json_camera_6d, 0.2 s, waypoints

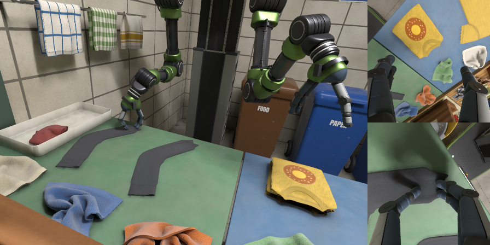R -247 17 982, -8 90 42, 84 -17 52, 30, tips 0 -24 145, 12 23 146, -12 23 146. L 369 -23 569, -1 96 28, 40 26 -88, 126, tips 0 75 145, 12 -74 147, -12 -74 147. Base. Camera 1273, 8 -90 -43
{"right": {"position": [-0.247, 0.017, 0.982], "rotation": [-0.539, -0.397, 0.742, 0.838, -0.166, 0.520], "gripper": 0.030, "thumb": [0.000, -0.024, 0.145], "index": [0.012, 0.023, 0.146], "middle": [-0.012, 0.023, 0.146]}, "left": {"position": [0.369, -0.023, 0.569], "rotation": [0.918, -0.100, 0.383, 0.396, 0.262, -0.880], "gripper": 0.126, "thumb": [0.000, 0.075, 0.145], "index": [0.012, -0.074, 0.147], "middle": [-0.012, -0.074, 0.147]}, "base": [0.000, 0.000, 0.000]}

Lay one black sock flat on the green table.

{"right": {"position": [-0.247, 0.018, 0.982], "rotation": [-0.540, -0.398, 0.742, 0.838, -0.167, 0.520], "gripper": 0.018, "thumb": [0.000, -0.018, 0.145], "index": [0.012, 0.015, 0.146], "middle": [-0.012, 0.015, 0.147]}, "left": {"position": [0.368, -0.023, 0.569], "rotation": [0.916, -0.103, 0.388, 0.401, 0.258, -0.879], "gripper": 0.126, "thumb": [0.000, 0.075, 0.145], "index": [0.012, -0.074, 0.147], "middle": [-0.012, -0.074, 0.147]}, "base": [0.000, 0.000, 0.000]}
